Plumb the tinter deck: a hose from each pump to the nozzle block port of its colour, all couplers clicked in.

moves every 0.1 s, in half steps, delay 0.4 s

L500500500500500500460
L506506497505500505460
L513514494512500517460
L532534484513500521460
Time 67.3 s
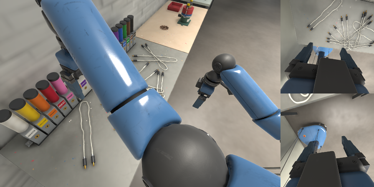C552 R581633347500600500548500588094e623588280 L467576318500600500548500588094e515543259

L553556471512500519460
L566572465507500511469
L570576465
L568576465
L568578465498500498500
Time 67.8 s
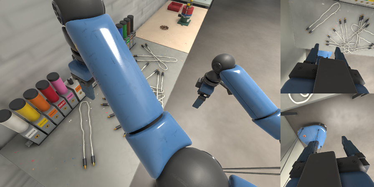C552 R581633347500600500548500588094e623588280 L476586314486598510548498588047e525560251

L570578465
L570578465498500498500
L570576463498500498500
L572576463498500498500
L570576465498500498500
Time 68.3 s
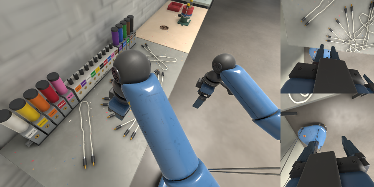C552 R581633347500600500548500588094e623588280 L493605305486599509548499588024e541577236

L568576465498500498500
L559566470
L545550476500500498500
L528530484
L515514492
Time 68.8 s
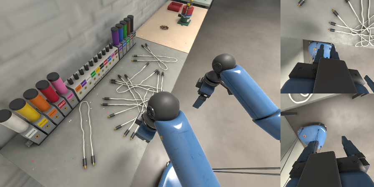C552 R581633347500600500548500588094e623588280 L513626295487599507548500588024e554585220

L506504499
hold
hold
hold
hold
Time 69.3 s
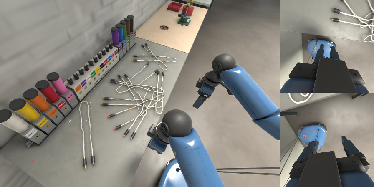C552 R581633347500600500548500588094e623588280 L520634292487599507548500588024e557587214

B503497500
B507493500
B511489500
B516484500
B520480500
L499502504 B524476500
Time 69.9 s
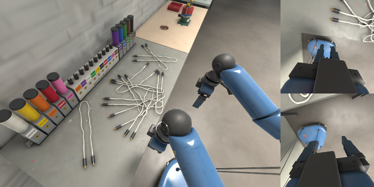C552 R581632348500600500548500588094e623588282 L520634293487599507548499588024e557587216

B527473500
B530470500
B533468500
B535465500
B537463500
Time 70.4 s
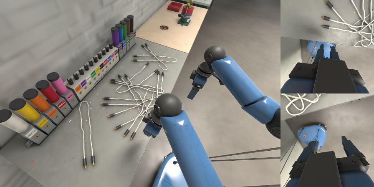C552 R576633364500600500548500588094e618588298 L515634309487599507548500588024e552587232

B538461500
B540461500
B540460501
B540460501
B539461500
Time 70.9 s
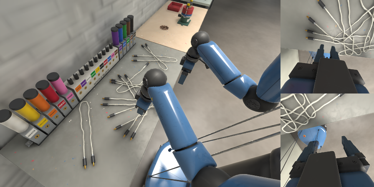C552 R568633391500600500548500588094e610588325 L507634336488599507548500588024e544587258

B538462500
B537464500
B535466500
B532468500
B528471500
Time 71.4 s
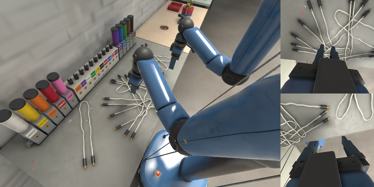C552 R559633421500600500548500588094e602588354 L498634366488599507548500588024e536587288

B525475500
L502498498500500500500 B522478500
L501498496 B518482500
B514486500
B510490500
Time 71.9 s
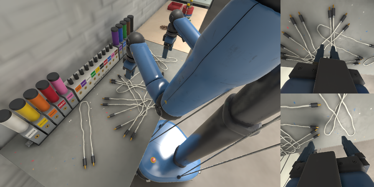C552 R552633444500600500548500588094e595588377 L491634389488599507548500588024e529587311

B506495500
hold
hold
hold
hold
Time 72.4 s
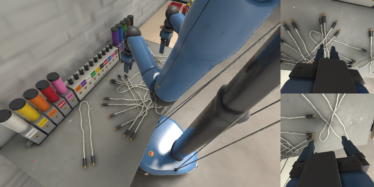C552 R550633454500600500548500588094e592588387 L488634399488599507548500588024e526587321

R500500502
hold
hold
hold
hold
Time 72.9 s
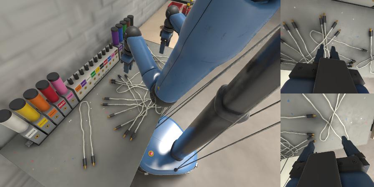C552 R550632453500600500548500588094e592588387 L488634398488599507548500588024e526587321

R486504500502496502460 L493506505500506500500
R466510502503490506460 L482516516500514500500
R438518508503480510460 L468530532500526500500
R417526511505474511500 L455542546500536500500
R405530510506470513460 L450546551500540500500
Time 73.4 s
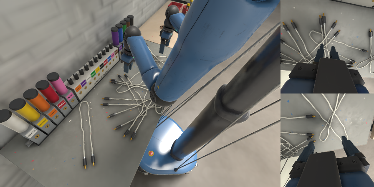C552 R549633453499600500547500588094e592588387 L488635399488599507550500587024e525587321

R400530509504468516460 L451542546500538500500
R400530509504468516460 L462532535502530500500
R400528507502470518500 L476520521502520502500
R404528506502470518500 L489510511500510502500
R410526507502470516500 L495502505500504500500
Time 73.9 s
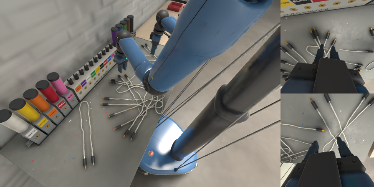C552 R526640456488599503524500597050e587589395 L476646410491599510574500567024e518583333

R428520507500476512500
R450514506499484508500 L500500500
R472508504501492506500
R488502500501496504500
hold
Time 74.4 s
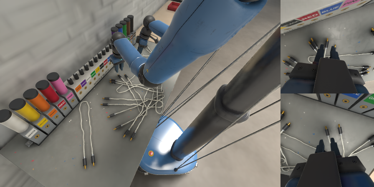C552 R502648457475597499497500600024e577588405 L473649413492599511581500559024e515581337

hold
hold
hold
R502512500 L502512498
R504526499 L503526496
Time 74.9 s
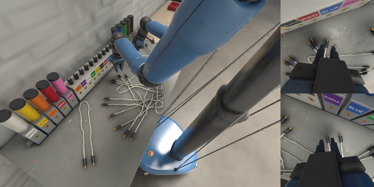C552 R498649458472596498493500600024e575588407 L473649413492599511580500559024e515581337

R508544499500502498500 L505544491
R510558499 L505558491500500502500
R508556499 L503554494
R504542499 L502540498
R500524502 L500524500
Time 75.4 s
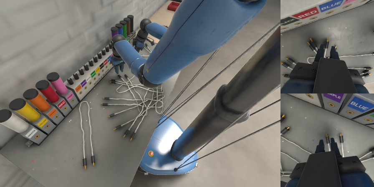C552 R499654458473596498493500600024e575588407 L473654412492599511580500559024e515581337

R500510500 L500510500
R500504500 L500502500
hold
hold
R500504498500500500476 L500500500500500500476
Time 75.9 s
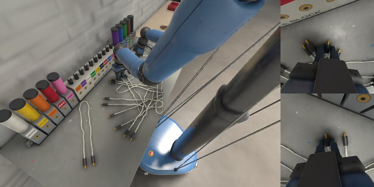C552 R500664458473596498494500600024e574588408 L474664411491599511580501559024e515580338

hold
hold
hold
hold
L498500502
hold
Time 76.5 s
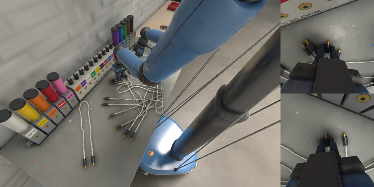C552 R500664458473596498494500600014e574588408 L474664411491599511580501559024e515580338

hold
hold
hold
hold
L498500502
hold
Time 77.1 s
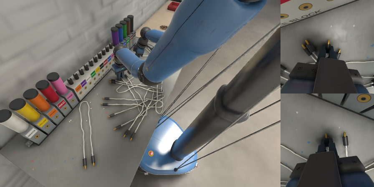C552 R500664457473596498494500600014e574588408 L474664411491599511580500559014e515580338

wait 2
R502486502 L502486500
R504466501 L502468498
R508434503 L503442496
R511414511500504500500 L503422494502494500500
R513422541500518498500 L490424499504476503500
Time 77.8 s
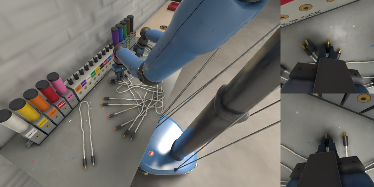C552 R500663458473596498494500600014e574588407 L474663411491599511580500559014e515581338

R511444573500532498500 L471438510507458507500
R506470596500540500500 L455472524509444511500
R503492606500542500500 L447506531510442513500
R500504609500544500500 L457530526507462509500
R499510601500542500500 L472538516502484504500
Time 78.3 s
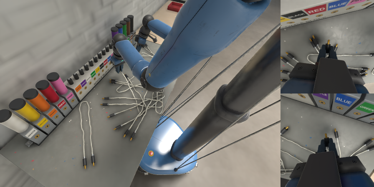C552 R503644466473596502507500600014e574588409 L471645411486598513569500572014e517582334

R493524573502528500500 L485528506
R487536542502514500500 L494510501
R488530518502506500500 L500502498
R493514505
hold
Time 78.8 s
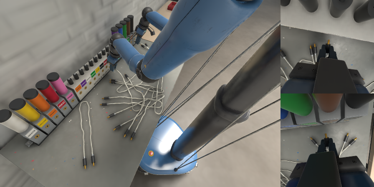C552 R502647493475596511542501591014e565583423 L461651417476596512545500590014e513579341

hold
hold
hold
R500500498
L502500498
hold
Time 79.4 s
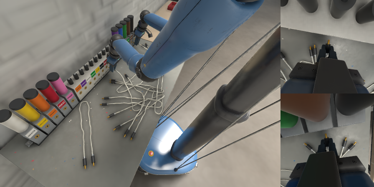C552 R500651496476596512545500589014e563582426 L461652417476596512545500589014e513578341

hold
hold
L492500503
L485500506500498502500
L483498506
L485498506
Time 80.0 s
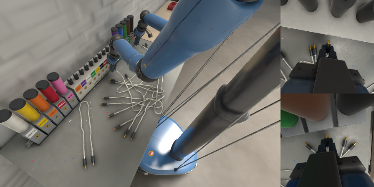C552 R500651496476596512545500590014e563582426 L461652417476596512545500589014e513579341

L489500505
L491498505
L492498503
hold
hold
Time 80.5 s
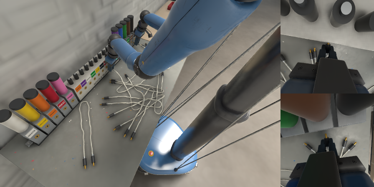C552 R500651496476596512545500590014e563582426 L458652418475596512544500590014e510577344

R488500503
R479500507
R477500509
R481500508 L494500503
R479500511 L487500506502500502500
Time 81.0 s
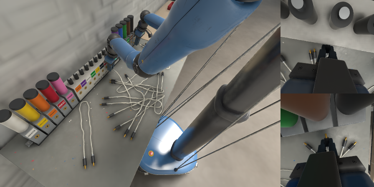C552 R500651496476596512545500589014e562582427 L457652418476596512544500590014e510576344

R473500513500502502500 L475500511
R455502524503502508500 L456500522503500506500
R440502532505500511500 L439502530505500511500
R441502532507500509500 L443502529
R449502531507500509500 L449502529
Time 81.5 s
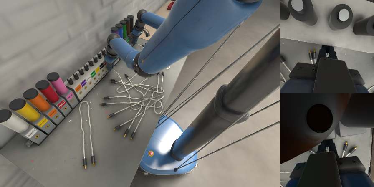C552 R495651498476596512545500589014e558579431 L456652419476596512545500589014e509575345

R474500517505500505500 L476500515504500503500
R499500504502500500500 L500498502502500500500
R508498497502500498500 L511498495500498498500
R509498495 L513498492
R507498495 L511500493
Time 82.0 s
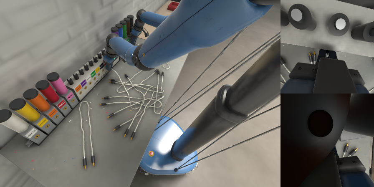C552 R494651498475596512545501589014e556577433 L455652420474596513545500589014e507573347

hold
L509498491
hold
hold
R509498493498500500510 L513498490498500498510
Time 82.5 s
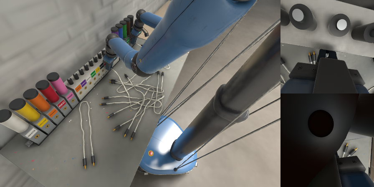C552 R494651498476596513545500590014e558580430 L455652420475596513544500590014e509576345

hold
hold
hold
hold
hold
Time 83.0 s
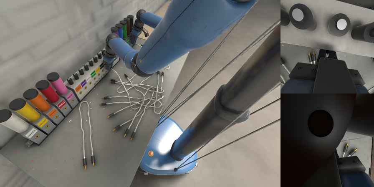C552 R494651498475596512545500590017e559579430 L455652420475596513544500590014e509576344

R500498500 L502498500
R500486500 L502486500
R503472494 L503470492
R501462464500498500500 L503460461500496500500
R493460432500494500500 L499458428500490498500
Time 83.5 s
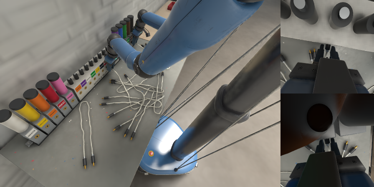C552 R496651497475596512545500589024e560580429 L457651418475596512544500590024e510576344

R483474411502492500500 L492470404500488498500
R474490403500492498500 L482486393500486498500
R467500399500490498500 L478498392500484498500
R465502402500490500500 L477500394498484498500
R468502403498490500500 L477498396498486500500
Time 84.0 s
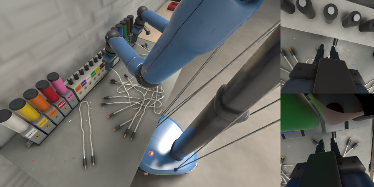C552 R494642485475596512541500591024e564584420 L457642405475596511539500592024e515583332

R468498403498490500500 L479496396498486500500
R469494401498490500500 L481496394498486498500
R471490401500490500500 L481496394500484498500
R469488401500492500500 L481498394500484500500
R467488401498492500500 L479498394498486500500
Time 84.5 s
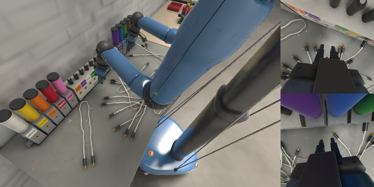C552 R485642458475596509533500594024e567587409 L451641376475597507526500597024e522588315

R468486403498490500500 L479498396498486498500
R468484405498490500500 L479498398498486498500
R468484403498490500500 L479496398498486498500
R470486403500490500500 L479496400498486498500
R470490403500490500500 L484496419500488500500
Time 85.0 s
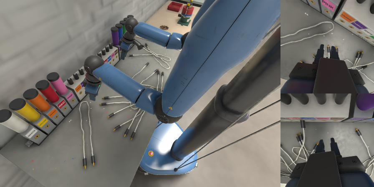C552 R477639430475597507525499597024e568587403 L445641346476597504512499599024e529589306

R467494401498490500500 L489498445500492500500
R469504401498490500500 L492500469498496500500
R470514405500490500500 L496500486498498500500
R470528409500492500500
R471536411498492500500
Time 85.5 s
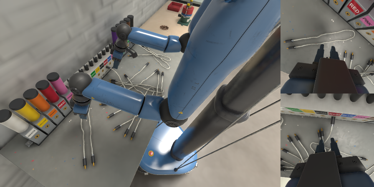C552 R468636403474597504516500599024e563586399 L441640323477597501501499600024e532589304

R473540413498490500500
R473538417498490500500
R480528434
R486518453500496500500
R493510475
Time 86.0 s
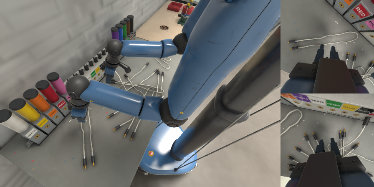C552 R460644377474597502507500600024e553583392 L440640321477597500500500600024e532589304

R497504490
hold
hold
hold
hold
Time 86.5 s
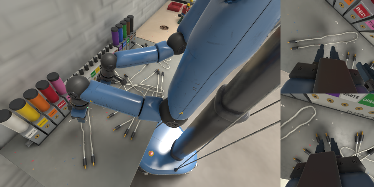C552 R456649366475597502504499600024e547580387 L440640321477597500500500600024e532589304

R502510500500494498500
R504522501499486494500
R508542503499478490500
R511556505500476488500
R506554503501484492500
R502542500
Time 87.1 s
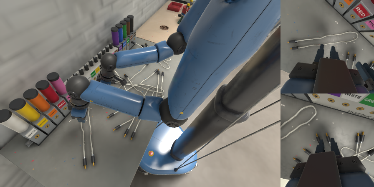C552 R457651366476597500500500600024e546580387 L440640321477597500500500600024e532589304

R500524500
R500510500
R500502500
hold
R500500500500500500476
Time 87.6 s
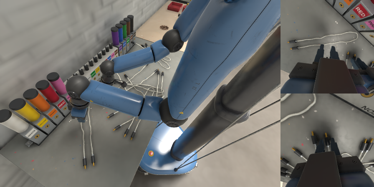C552 R458663366483598497487500599024e540577387 L440640321477597500500500600024e532589304

hold
R500498500
hold
hold
hold
hold
